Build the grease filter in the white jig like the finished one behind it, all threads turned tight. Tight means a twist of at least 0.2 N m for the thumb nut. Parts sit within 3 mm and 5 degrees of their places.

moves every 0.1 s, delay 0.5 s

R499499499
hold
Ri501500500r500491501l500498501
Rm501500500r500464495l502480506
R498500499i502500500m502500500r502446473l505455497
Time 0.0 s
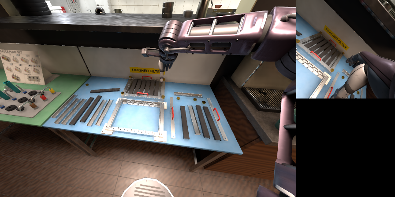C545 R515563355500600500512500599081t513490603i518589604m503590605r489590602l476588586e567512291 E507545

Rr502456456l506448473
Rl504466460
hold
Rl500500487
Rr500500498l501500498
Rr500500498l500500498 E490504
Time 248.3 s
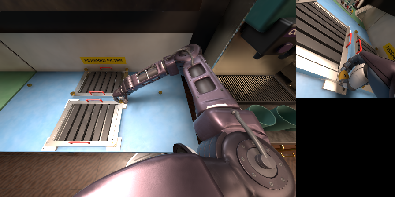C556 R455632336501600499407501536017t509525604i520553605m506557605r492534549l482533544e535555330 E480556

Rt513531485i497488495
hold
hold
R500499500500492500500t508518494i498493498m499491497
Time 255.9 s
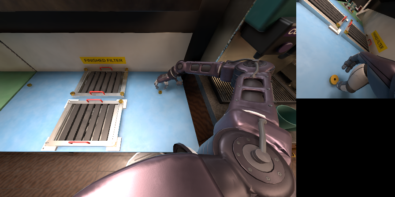C556 R521630361500600500402500518031t512517605i520561605m505561605r492534555l483533550e583558314 E480556

R498516499499499501500
R498519499
R498516499e495506502
R499510499
hold
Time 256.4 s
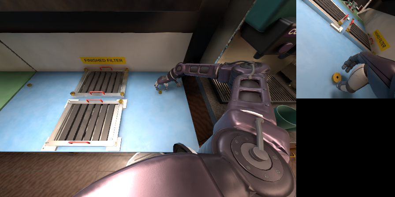C556 R521633361500600501402500518031t512517605i520561605m505561605r492534555l483533550e582560314 E480556

hold
R499499499
hold
Rt500506500i500495500m500495500
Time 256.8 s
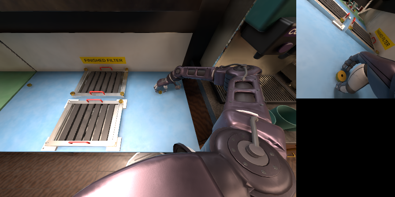C556 R521639361499600499401499517037t512515605i520564605m505564605r492534555l483533550e580563315 E480556

hold
Rt500506500m500495500
Rt500505500i500495500m500495500
Rt500505500m500495500
Rt500505500i500495500m500495500
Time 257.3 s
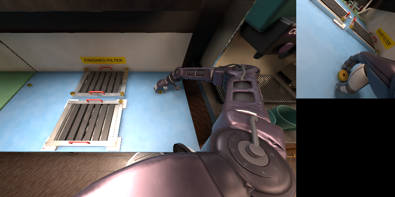C556 R521640361499600500401500517037t512515605i520564605m505564605r492534555l483533550e579563315 E480556

Rt500501500i500499500m500499500
Rt501507498i499497499m500497498
Rt501514495i499494498m500494497r500500498l500500498
Rt502519494i499492498m499492497
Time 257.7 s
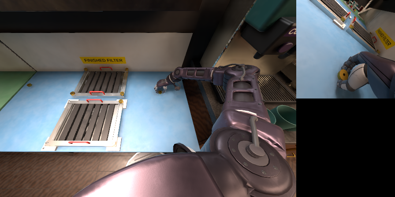C556 R521640361499600500401500517024t512522605i520558605m505558605r492534555l483533550e579563315 E480556

Rt502517494i499492498r500500497
Ri499491498m499491497l501500498
Rt501516495r500500498
Rr500500498l501500498
R499495499
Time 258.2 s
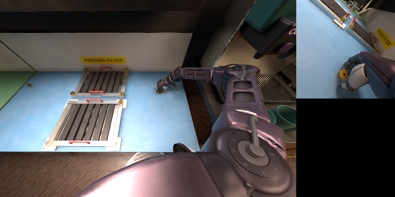C556 R521640361499600500401500517020t513523604i520556605m505556605r492534555l482533550e579563315 E480556

R499490499r500500498l500500498
R500482499
R500474499r499500498
R500471499
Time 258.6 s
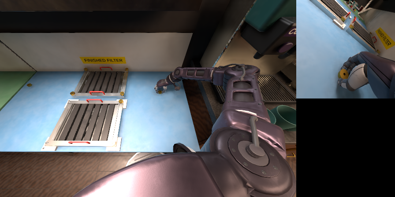C556 R521640361499600500401500517019t513524604i520556605m504556605r492534552l483533547e579563315 E480556

R499471499
R499479499r500501499l500501499
R499489499
hold
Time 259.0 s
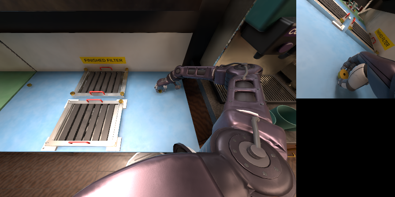C556 R521637361499600500401499517019t513524604i520555605m504556605r492534550l483533545e580561315 E480556

hold
hold
B500502500
Rt500516495r500501499l500501499 B499507500
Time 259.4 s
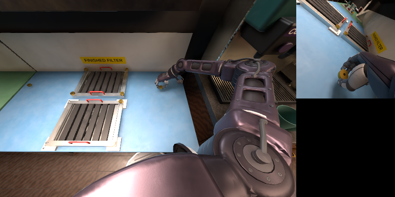C556 R521626361499600500401500517019t513524604i520555605m504556605r492534549l482533544e583557313 E480556

B498514500
B498522500
B497530500
B496537500
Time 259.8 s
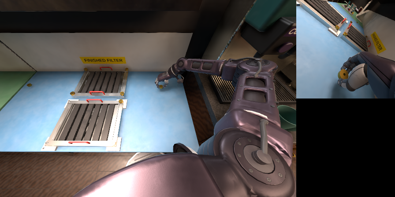C556 R521626361499600500401499517019t513524604i520555605m504556605r492534548l482534544e583557313 E480556

B496543500
B496549499
B495554499
B494559500
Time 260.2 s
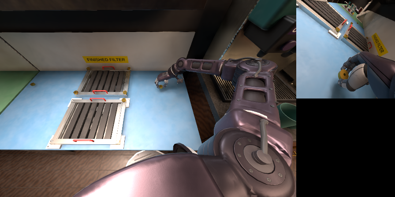C556 R520626361499600499401499517019t512524604i520555605m504556605r492535547l482535543e584557314 E480556

B493563500
B493566500
B493570499
B493570499
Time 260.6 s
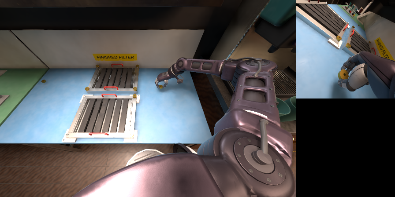C556 R520626361499600499401499517019t512524604i520555605m504556605r492535547l482535543e585557315 E480556

B493571500
B493570500
B493570500
B494569500
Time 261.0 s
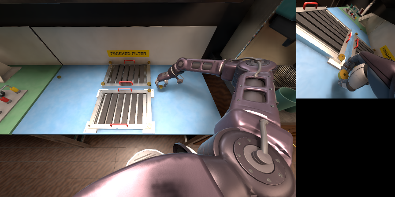C556 R520626361499600499401499517019t512524604i520555605m504556605r492535547l482535543e586557315 E480556

B494566499
Rt502516495i498491497m501491497r500501499 B494563499
B494558500
B494553500
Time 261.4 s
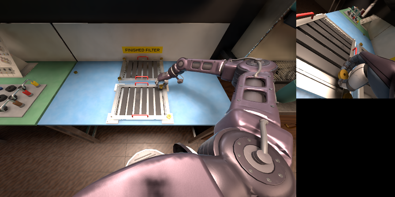C556 R521626361499600500401500517019t512524604i520555605m504556605r492535547l482535543e587557315 E480556

B495548500
B496543500
B497536500
B497530500
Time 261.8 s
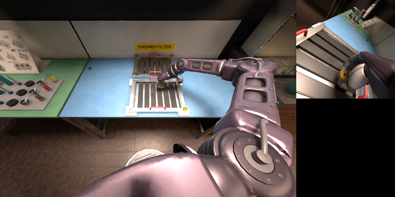C556 R521626361500600500401500517019t512524604i520555605m505556605r492536547l482535543e587557315 E480556

B498522500
B499514499
hold
hold
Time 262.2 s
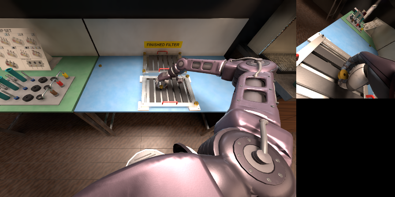C556 R521626362500600500401500517019t512524604i520555605m506556605r492536547l482535543e586557314 E480556

hold
Rt503516495
hold
hold
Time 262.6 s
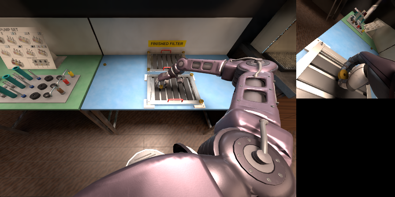C556 R521626362500600500401500517019t512524604i520555605m506556605r492536547l482535543e584557314 E480556

hold
hold
R491500489500494500500
R481500479500487500500
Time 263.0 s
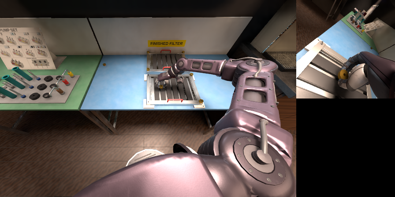C556 R521626361499600499401499517019t512524604i520555605m506556605r492536547l482535543e583557313 E480556

R472500470500481501500
R467501466500477501500
R467501465500476501500
R469501467500478501500e484501511
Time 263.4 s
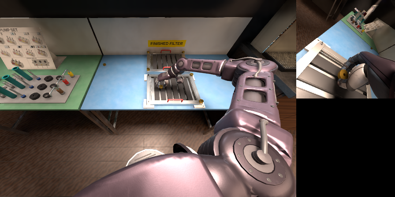C556 R520626361499600500401499516019t513524604i520555605m506555605r492536547l482535543e583557313 E480556

R475501472500482501500
R481500479500487501500
R490500488500493500500
hold
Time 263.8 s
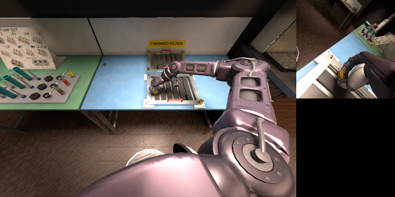C556 R509626349499600500401499488019t513524604i520555605m506555605r492536547l482535543e581558315 E480556

hold
hold
R499502497
R499505495500500501500
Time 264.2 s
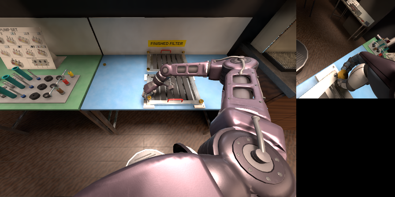C556 R500627339498600499406498466019t513524604i520555605m506555605r492536547l482535543e575558319 E480556

R499507494
R500506496
R500506497
R500506499
R499505499
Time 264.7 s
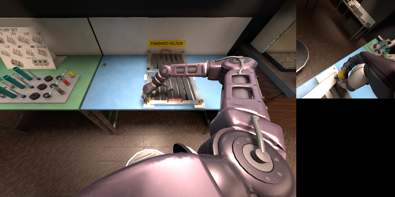C556 R500627338498600499406498465019t513524604i520555605m506555605r492536547l482535543e574559319 E480556

R499505499
R499503499500504500500
R499501499500509500500
R499499499500512500500t501517495i499492498
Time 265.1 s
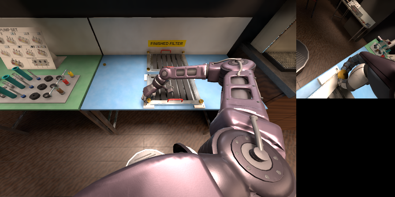C556 R500630337497600499406497465019t513524604i520555605m506555605r492536547l482535543e575560319 E480556

R499499499500512500500
R499499499500508500500
hold
hold
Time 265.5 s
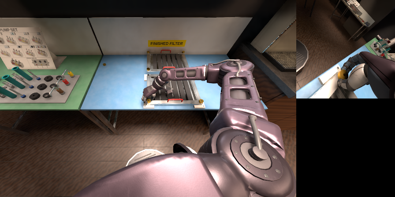C556 R500632337497600499405497468019t513523604i520555605m506555605r492536547l482535543e574561319 E480556

hold
R497499509500500498500t501509498i499496499m499496498
R494498516500500497500t499500500i500499500m500499500
R487498506t499498500i500502500m500502500e488494508
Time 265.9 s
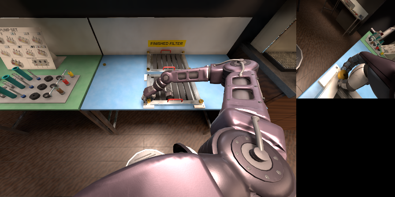C556 R500632337497600500402497481019t512523604i520554605m506555605r492536547l482535543e577560318 E480556

R486499488t498496500i499502500m501505501e493493505
R500500470t500497500i500504500
R516500466m500503500
R521499490t507508500
R516500522r500499501l500499502
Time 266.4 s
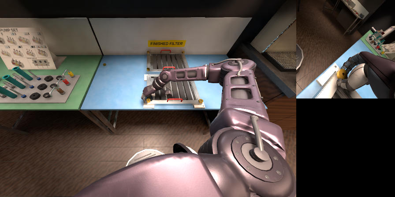C556 R499632340499600499402499481021t514522605i521557606m506554605r492536547l482535543e574560320 E480556

R498501539t501501500r500498505l500499504
R482501538
R478501511m498492498e480498512
R483501476m499498500r500500503l501499502
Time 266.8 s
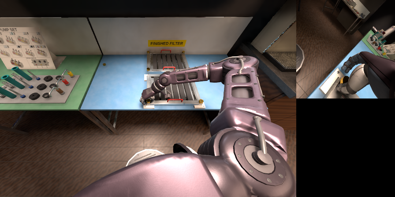C556 R499631332500600500402499481031t510516605i520559605m506559606r492536547l482535543e577558318 E480556

R501498459m499500500l501499502
R518498462
R522499489t509507500r500500502l500500501
R515500522l500500501
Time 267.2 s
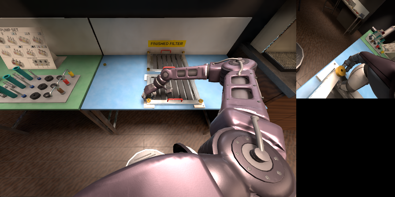C556 R500631343499600499402499481030t513519605i521562606m506561606r492534550l482534546e574560320 E480556

R497501540t501501500l500500501
R481501538m499495499l500500501e475503515
R478501510t499500500m499492498
R483500477m500498500
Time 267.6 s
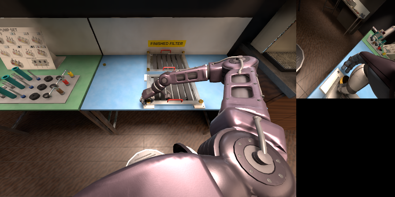C556 R499632332500600500402500481031t510516605i520559605m505559605r492534553l482533548e577558318 E480556

R501498459r500500501
R518498463m500501500
R522499489t509507500m500501500
R516500522
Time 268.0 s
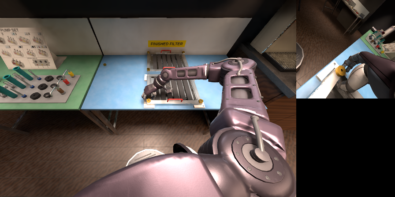C556 R500632343499600499402499481030t513519605i521562606m505561605r492534555l482533549e574560320 E480556

R497501539t501501500e485505509
R482501537m499494499
R478501510m499493498
R483500477m500498500
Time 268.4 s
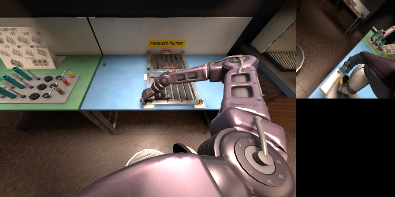C556 R499632332499600500402499481031t510516605i520559605m505559605r492534555l482533550e576557318 E480556

R501498460
R517498462e523492487
R521499489t508507500e518497489
R515499523e506502496
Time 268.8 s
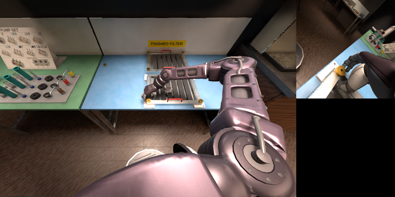C556 R500632343499600499402499481030t513519604i521562606m505561605r492534556l482533550e573559320 E480556

R498501540t500501500e488506507
R482501538
R478501509i498495499m499494498
R483500476m500499499
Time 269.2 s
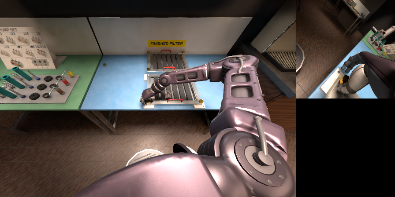C556 R499632332499600500402499481031t511516605i520559605m505559605r492534556l482533550e576557318 E480556

R501498459
R518499463e523492487
R522499489t510507500
R515499522
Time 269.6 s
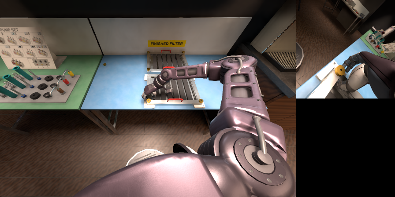C556 R500632343499600499402499481030t513519605i521562606m506561606r492534556l482533550e573558321 E480556

R497501539t501501500
R482501537
R478501509m499494499
R483500477m500499500e495490504
